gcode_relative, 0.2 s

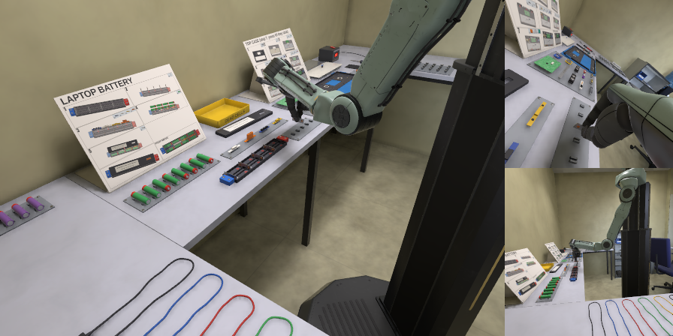R 156 -574 824, -11 -9 -99, -82 -55 14, 0, tips 19 48 148, 22 62 150, 8 53 77, -13 50 68. Base. Camera 509 555 1334, -13 -84 -54, -99 16 -2

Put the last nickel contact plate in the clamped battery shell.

G91 G1 X36.0 Y33.3 Z-1.2 A-0.6 B1.1 C0.1 S0.0
M100 (ring) 0.0 1.9 -0.5
